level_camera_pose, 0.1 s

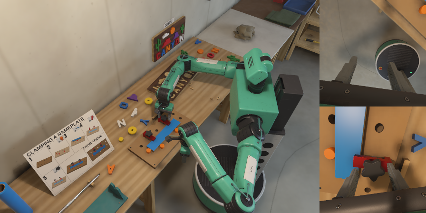R 27 1310 1069, 2 100 -2, -95 2 32, 58. L 127 1179 707, -1 100 -2, 18 2 98, 62. Base. Camera 1397, 0 75 66, 100 0 0
R507827517502600498405502532058 L532795427499600498518502598062 B500500500

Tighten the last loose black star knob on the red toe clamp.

R506827517502600498401501484058
